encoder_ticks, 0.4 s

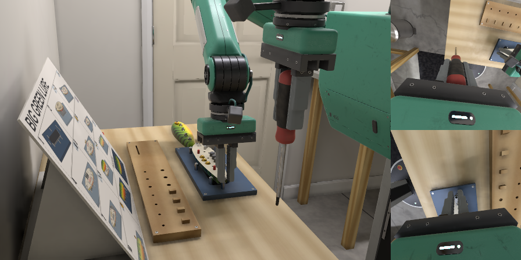R joints 118 7 -122 106 -66 49 174, 486 59 31, 0 14 -99, 100 0 0, 9. L joints 124 58 -101 115 114 -98 57, 486 277 230, -1 0 -100, 0 -100 0, 29. Torso joints 570. Base. Camera 747 725 387, -26 -90 -34, -96 27 3
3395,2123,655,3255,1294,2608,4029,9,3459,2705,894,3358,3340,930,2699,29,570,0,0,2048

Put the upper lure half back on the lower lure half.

3396,2124,657,3255,1298,2611,4027,24,3459,2705,895,3357,3341,930,2699,19,570,0,0,2048
